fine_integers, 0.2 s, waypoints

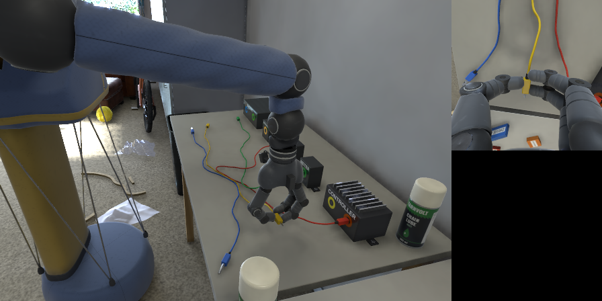R 757 -599 66, 1 0 -100, 95 31 1, 5, tips 0 -15 158, 15 11 159, -15 14 159. Base. Camera 583 -1172 571, 7 88 -47, 100 -7 1
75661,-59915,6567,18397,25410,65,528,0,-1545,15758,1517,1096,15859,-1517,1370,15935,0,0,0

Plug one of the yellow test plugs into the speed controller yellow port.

77459,-58784,6675,15184,27472,-67,0,0,60,14710,1517,-97,15168,-1517,-87,15166,1,-3,-1
